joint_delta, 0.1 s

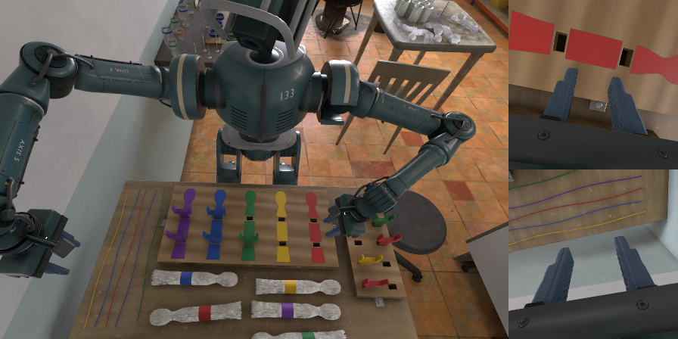R joints -42 137 30 72 -51 82 -82, 515 -405 221, -1 0 -100, 100 1 -1, 46. L joints 78 72 -90 125 -87 67 -40, 355 221 36, 0 -34 -94, -100 -1 0, 34. Torso joints 399. Base. Camera 650 -20 771, -56 0 -83, -3 100 2

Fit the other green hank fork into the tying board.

L487591509493537510394500 B500500500
